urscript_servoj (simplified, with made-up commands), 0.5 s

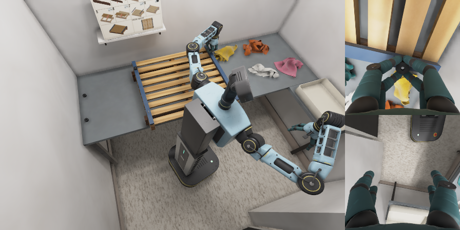R joints 145 80 -117 117 -69 110 128, 363 -349 315, 0 0 -100, 0 100 0, 112, tips 19 -66 131, 19 66 131, -19 66 131, -19 -66 131. L joints 83 69 -77 56 84 -94 -104, 484 581 157, 0 -1 -100, 1 100 -1, 1, tips 19 8 131, 19 -9 130, -19 -7 130, -19 9 130. Torso joints 680. Base. Camera -455 -267 1245, 26 39 -88, 85 -53 2
right: servoj([2.5385, 1.3999, -2.0416, 2.0344, -1.2083, 1.9275, 2.2340])
right: rq_move(0)
right: set_thumb([0.019, -0.066, 0.131])
right: set_index([0.019, 0.066, 0.131])
right: set_middle([-0.019, 0.066, 0.131])
right: set_ring([-0.019, -0.066, 0.131])
left: servoj([1.4503, 1.2043, -1.3366, 0.9721, 1.4713, -1.6461, -1.8209])
left: rq_move(254)
left: set_thumb([0.019, 0.008, 0.131])
left: set_index([0.019, -0.009, 0.130])
left: set_middle([-0.019, -0.007, 0.130])
left: set_ring([-0.019, 0.009, 0.130])
set_torso([0.680])
set_base([0.000, 0.000, 0.0000])

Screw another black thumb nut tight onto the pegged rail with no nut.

left: servoj([1.4246, 1.2039, -1.3011, 0.9738, 1.4556, -1.6492, -2.8614])
left: rq_move(219)
left: set_thumb([0.019, 0.017, 0.131])
left: set_index([0.019, -0.017, 0.131])
left: set_middle([-0.019, -0.016, 0.131])
left: set_ring([-0.019, 0.017, 0.131])
set_base([0.000, 0.000, -0.0003])
